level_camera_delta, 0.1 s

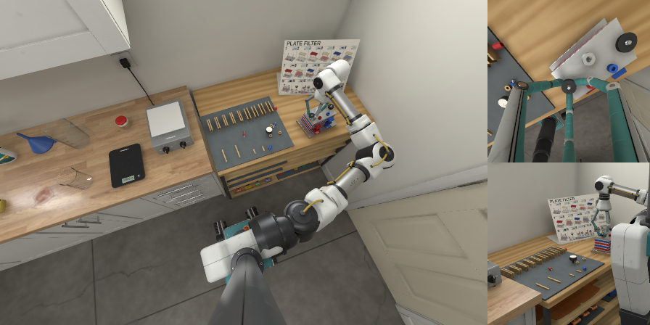R 374 856 606, 0 100 0, 74 0 -67, 25, tips 0 -18 199, 17 10 199, -15 11 199. Base. Camera 973, -1 93 36, 100 1 0

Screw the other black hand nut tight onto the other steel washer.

R500500501500493500485t500510497i489492496m511490495 B500500500
